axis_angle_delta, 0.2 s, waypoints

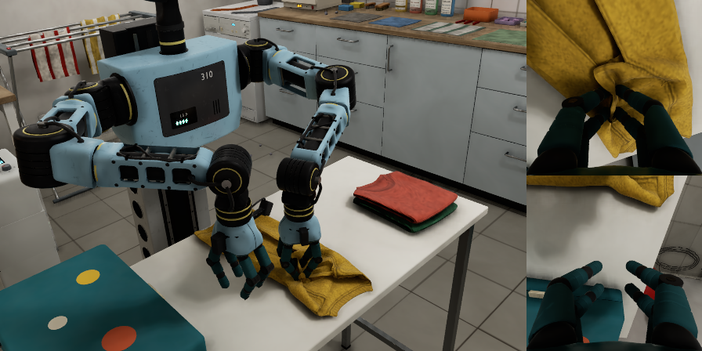R 524 -202 121, 0 0 -100, 98 18 0, 30, tips 19 -23 131, 19 23 131, -19 23 131, -19 -23 131. L 483 -20 23, -1 -1 -100, 51 86 -1, 1, tips 19 7 132, 19 -10 133, -19 -11 133, -19 6 133. Base. Camera 1087 -589 688, -69 56 -47, 65 76 -6

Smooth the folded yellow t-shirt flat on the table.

right position: 0.0 0.0 0.0; gripper: 3.1; thumb: 0.0 0.0 0.0; index: 0.0 0.0 0.0; middle: 0.0 0.0 0.0; ring: 0.0 0.0 0.0
left position: 0.0 0.0 -0.1; gripper: 0.0; thumb: -0.1 -3.6 -2.6; index: 0.0 4.8 -4.4; middle: 0.0 4.8 -4.2; ring: 0.0 -4.5 -4.3
base: 0.0 0.0 0.0
